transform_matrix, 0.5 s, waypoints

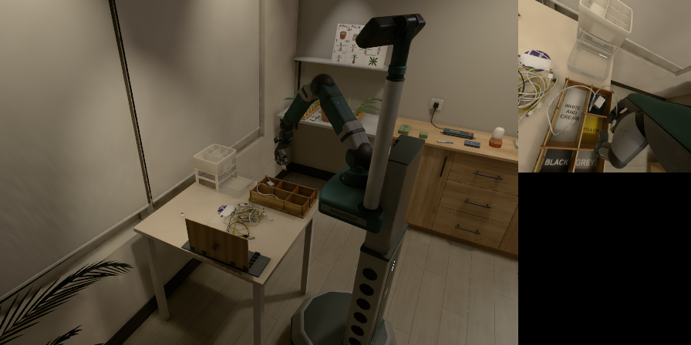R 526 -190 220, -44 19 -88, 80 -36 -48, 5, tips 17 39 106, 16 74 107, 6 44 74. Base. Camera -329 1239 1151, 50 -70 -51, -82 -58 0
matrix: 0.407 0.802 -0.437 0.526 0.914 -0.357 0.195 -0.190 0.000 -0.479 -0.878 0.220; gripper: 0.005; thumb: 0.017 0.039 0.106; index: 0.016 0.074 0.107; middle: 0.006 0.044 0.074
base: 0.000 0.000 0.000

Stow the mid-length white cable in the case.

matrix: 0.303 0.921 -0.243 0.500 0.953 -0.293 0.077 -0.124 0.000 -0.255 -0.967 0.222; gripper: 0.008; thumb: 0.018 0.031 0.106; index: 0.017 0.064 0.108; middle: 0.006 0.044 0.075
